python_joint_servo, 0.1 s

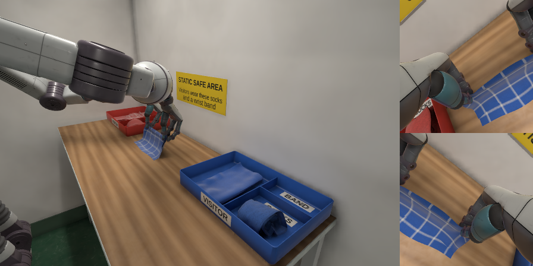R joints 75 34 -86 85 60 -69 50, 711 -108 87, -36 -3 -93, 93 7 -36, 0, tips 20 47 154, 31 61 154, 5 59 154. L joints 47 19 -40 84 31 -91 31, 713 89 86, -36 3 -93, -93 6 36, 0, tips 21 -46 154, 30 -62 155, 5 -58 153. Torso joints 569. Base. Camera 273 -976 477, 55 75 -36, 81 -59 1
right.servo_j([1.302, 0.593, -1.508, 1.475, 1.054, -1.208, 0.878])
right.gripper.move(0.000)
right.move_thumb(0.020, 0.047, 0.154)
right.move_index(0.031, 0.061, 0.154)
right.move_middle(0.005, 0.059, 0.154)
left.servo_j([0.819, 0.337, -0.697, 1.466, 0.533, -1.594, 0.540])
left.gripper.move(0.000)
left.move_thumb(0.021, -0.046, 0.154)
left.move_index(0.030, -0.062, 0.155)
left.move_middle(0.005, -0.058, 0.153)
torso.move(0.569)
base.move(0.000, 0.000, 0.000)

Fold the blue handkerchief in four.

right.servo_j([1.307, 0.620, -1.504, 1.538, 1.022, -1.213, 0.913])
right.move_thumb(0.025, 0.080, 0.139)
right.move_index(0.028, 0.039, 0.145)
right.move_middle(0.007, 0.050, 0.149)
left.servo_j([0.804, 0.355, -0.689, 1.526, 0.527, -1.604, 0.556])
left.move_thumb(0.025, -0.081, 0.138)
left.move_index(0.028, -0.040, 0.144)
left.move_middle(0.007, -0.051, 0.149)
